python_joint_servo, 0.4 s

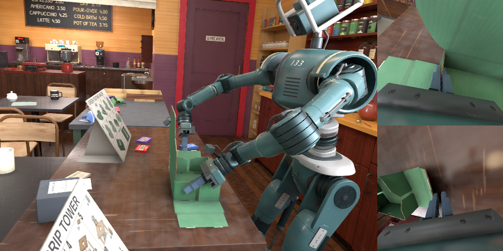R joints 64 57 -87 95 96 -58 31, 446 -223 47, 0 41 -91, 0 -91 -41, 8. L joints 68 38 -116 113 -2 -74 111, 477 145 44, 81 1 -59, 1 -100 -1, 2. Torso joints 437. Base. Camera 600 986 462, -13 -96 -24, -99 12 6
right.servo_j([1.121, 0.990, -1.527, 1.655, 1.668, -1.017, 0.541])
right.gripper.move(0.008)
left.servo_j([1.189, 0.665, -2.018, 1.980, -0.030, -1.287, 1.929])
left.gripper.move(0.002)
torso.move(0.437)
base.move(0.000, 0.000, 0.000)

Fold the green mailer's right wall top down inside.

right.servo_j([1.093, 0.944, -1.486, 1.664, 1.733, -0.976, 0.542])
right.gripper.move(0.009)
left.servo_j([1.177, 0.655, -2.025, 1.956, -0.042, -1.270, 1.935])
left.gripper.move(0.000)
